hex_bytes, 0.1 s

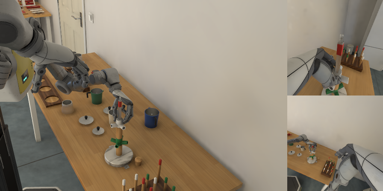R -203 369 656, -13 96 23, 87 0 49, 104, tips 9 -10 133, 25 112 135, 7 113 135, -11 113 131. L -65 818 1113, -16 80 -58, -96 0 28, 26, tips 15 -28 134, 26 -70 136, 7 -70 136, -11 -47 60. Base. Camera 1059, 3 52 85, 100 -6 0

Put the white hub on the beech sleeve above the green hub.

800800800800800800000800800800800800800800800800800800800800800800800800800E967F48C98458097988268077A0826800800800800800800
